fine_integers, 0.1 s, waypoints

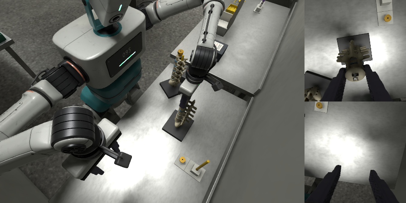R 340 -330 364, 0 0 -100, 2 -100 0, 62. L 416 53 269, 0 0 -100, -1 -100 0, 40. Base. Camera 495 -337 873, -28 43 -86, 82 58 2
33995,-32961,36426,-31403,-354,23,6240,41600,5283,26892,-31384,93,29,4043,0,0,0

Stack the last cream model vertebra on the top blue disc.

34027,-32921,36412,-31442,-187,33,6240,41603,5282,26938,-31381,60,35,5643,-8,-10,-1
